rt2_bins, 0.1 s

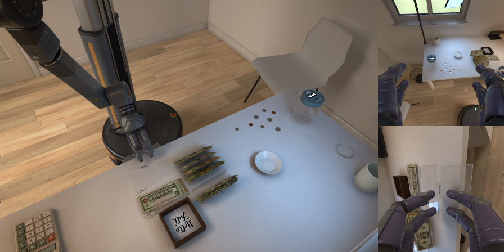R 308 -551 31, 47 -48 -74, -52 53 -67, 23, tips 22 -21 175, 22 22 176, -22 21 176, -22 -20 175. L 660 71 520, 48 -58 -66, -78 -63 -1, 151, tips 22 88 176, 22 -88 176, -22 -88 176, -22 88 176. Camera 618 -1035 836, -16 64 -75, 97 25 1

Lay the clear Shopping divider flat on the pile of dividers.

0 125 132 129 125 126 128 255 128 130 127 128 125 127 128 125 127 128 131 127 128 128 128 128 128 128 0 128 128 128 128 128 128 128 128 128 128 128 128
